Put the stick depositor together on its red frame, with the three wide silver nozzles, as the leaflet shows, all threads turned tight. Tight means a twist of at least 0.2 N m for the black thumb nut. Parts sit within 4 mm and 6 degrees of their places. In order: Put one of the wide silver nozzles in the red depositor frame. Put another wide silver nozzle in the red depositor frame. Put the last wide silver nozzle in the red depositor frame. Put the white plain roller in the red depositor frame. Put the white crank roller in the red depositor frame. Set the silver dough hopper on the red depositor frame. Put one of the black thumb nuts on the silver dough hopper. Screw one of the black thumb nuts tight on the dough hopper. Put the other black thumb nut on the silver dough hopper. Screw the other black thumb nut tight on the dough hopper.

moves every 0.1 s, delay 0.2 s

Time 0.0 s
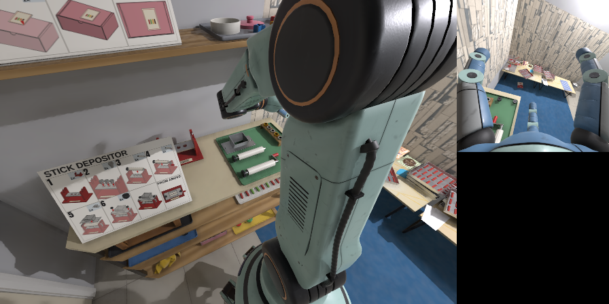C547 R560567384589510545543517411142t500418647i571541647m429541647e526510288

hold
B500497496
B501491485
B501482472
B501475461
B501472456
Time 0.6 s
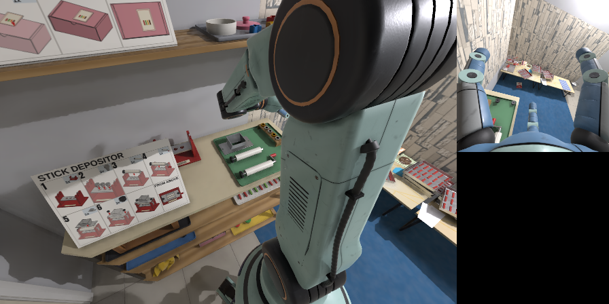C546 R560567384589510545543517411142t500418647i571541647m429541647e526510288

B501473457
B501478464
B501485476
hold
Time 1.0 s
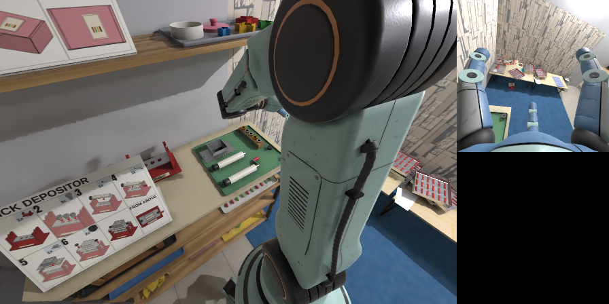C547 R560567384589510545543517411142t500418647i571541647m429541647e525510287

hold
hold
hold
hold
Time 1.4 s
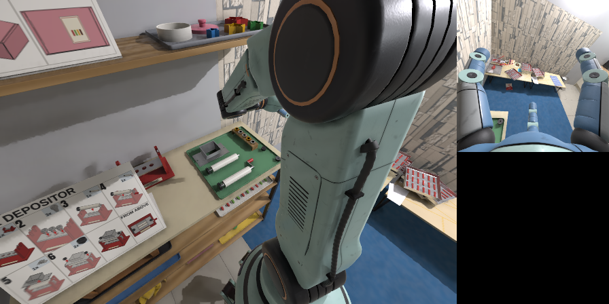C547 R560567384589510545543517411142t500418647i571541647m429541647e526510288

hold
hold
hold
R501504501501502503500t500512500i490494500m510494500
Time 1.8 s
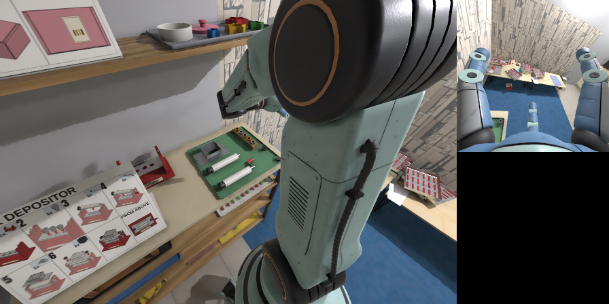C547 R560567384589510545543517411142t500418647i571541647m429541647e526510288

R502510502503505507500
R504516503505508511500t500511500i491495500m509495500
R505520503506510514500t500507499i491495499m509495499
R504523504508513516500t500506500i491495500m509495500
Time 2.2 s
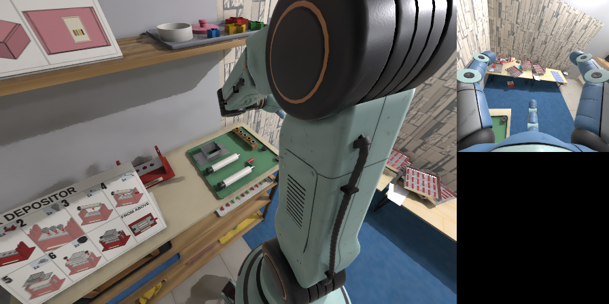C547 R560570384590515541537523410126t500429647i562535647m438535647e526510290

R503526505509514517500t500505500i491495500m509495500
R501527505509515517500t500506500i490494500m510494500
R500527505509515517500t500507500i490494500m510494500
R498528506510516517500t500508500i490494500m510494500
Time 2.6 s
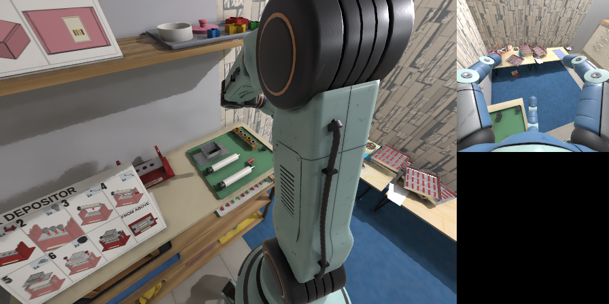C547 R562581385591534526511540409106t500436647i552530647m448530647e524512297

R496528507510517517500t500508500i490494500m510494500
R493529508510518517500t500508500i490494500m510494500
R492529509510518517500t500508500i490494500m510494500
R491529511511518517500t500508500i489494500m511494500
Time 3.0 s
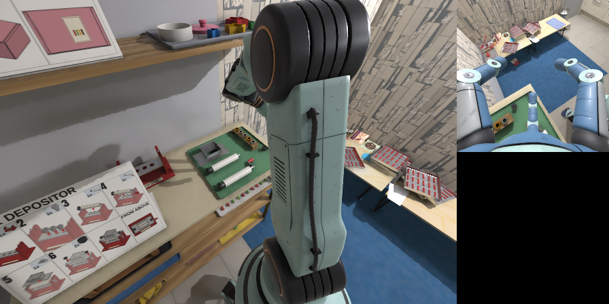C547 R561594388584554510477552418082t500446647i540523647m460523647e523516306

R490529513511519517500t500511500i490494500m510494500
R488527514511520516500t500512500i495497500m505497500
R486527516511521517500t500512500i496498500m504498500
R485526518511522517500t500509500
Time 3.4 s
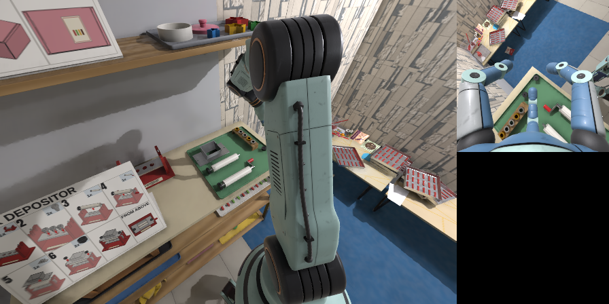C547 R557606392571570500446554435060t500455647i530517647m470517647e524521316

R485525519511522516500t500506499i489494497m510494497
R484524521511522517500t500505500i499500500m501499500
R483522524511522517500t500506498i493496497m507496497
R483520526510523517500t500502500i504502501m496502501
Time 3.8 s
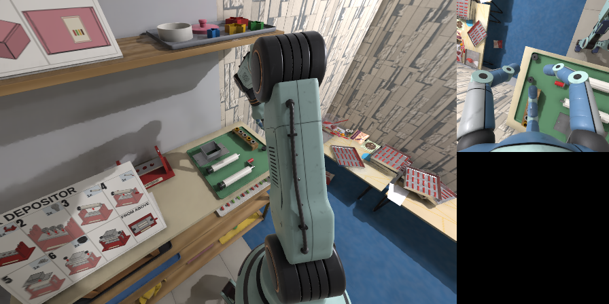C547 R549620401547588492415543471040t500468646i522513646m477513646e526527325

R483519527509524517500
R484517529509524517500
R485517530509524516500
R488524526507520514500
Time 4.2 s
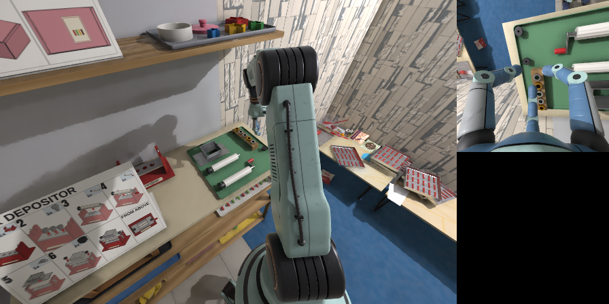C547 R541628412521598493403521509040t500471646i524514646m476514646e529534334

R491532520505515511500
R496530511503508506500
R499523503
R500512499501500501500
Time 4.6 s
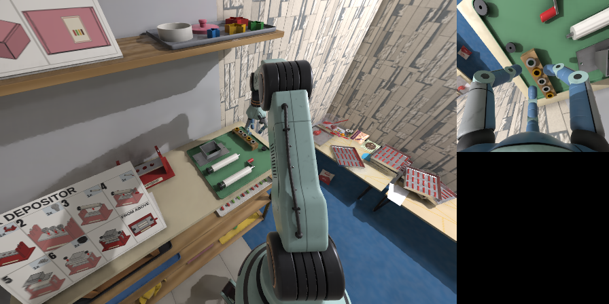C547 R535640423501600499407501537042t500470646i525514647m474514647e532543342

R499504499
hold
R500500500
R501501500
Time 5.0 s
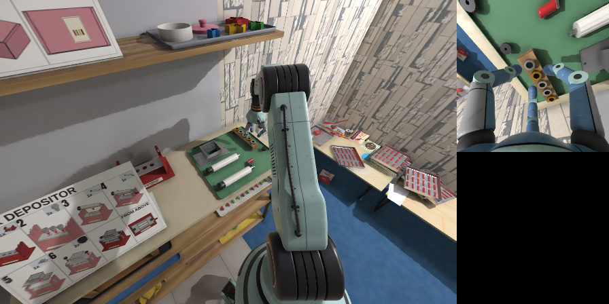C547 R535644423500600500407500537042t500470646i525514647m474514647e533545344

R504509502
R506518505
R507524506500501500500
R507526505
R504523502
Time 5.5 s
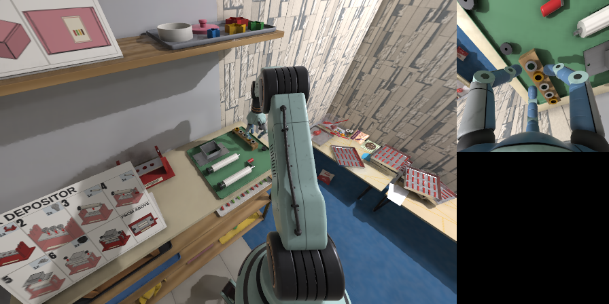C547 R537648424500600500407500537042t500470646i525514647m474514647e534548346

R501518500
R500510500
R500503500
hold
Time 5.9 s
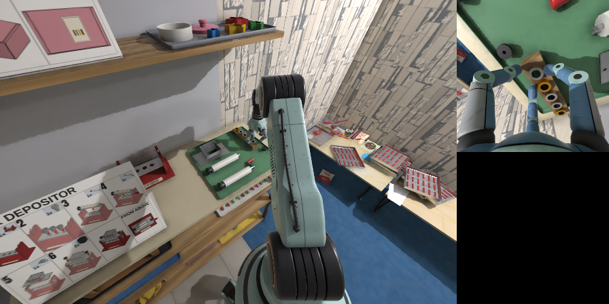C547 R538658425500600500407500538042t500470646i525514647m474514647e534553349

hold
Rt500504500i496498500m504498500
hold
Rt500504500i496498500m504498500
Rt500504500i495497500m504498500
Rt500504500i500500499m504498500
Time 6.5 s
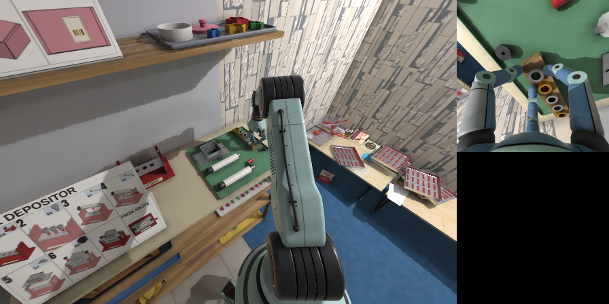C547 R538659425500600500407500538037t500473646i523513647m477513647e534553349

Rt500504500i501501500m504498500
Rt500504500m504498500
Rt500504500m504498500
Rt500504500m504498500
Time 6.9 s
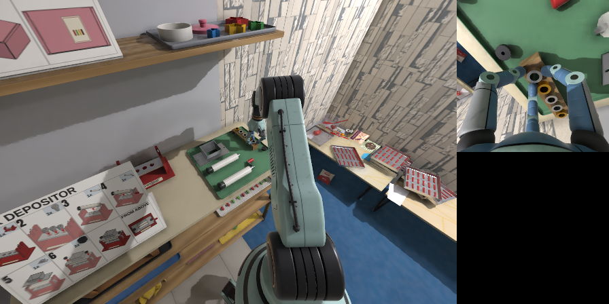C547 R538659425500600500407500538030t500478646i522512646m481511647e534553349

Rt500504500m504497500
Rt500504500m505497500
Rt500504500m505497500
Rt500502499i495497498m504498498
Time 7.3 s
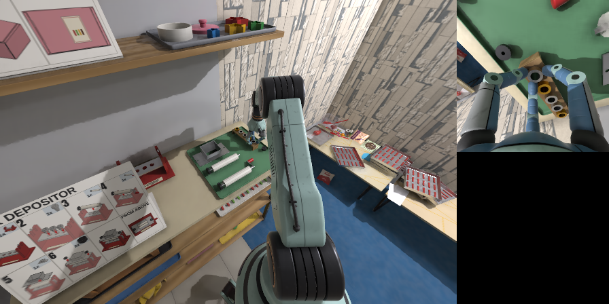C547 R538659425500600500407500538025t500482646i523513647m485509647e534553349

Rt500505497i489494496m508496495
Rt500510495i484491493m513493491
Rt500509495i487492494m511494493
Rt500508496i488493495m510495495
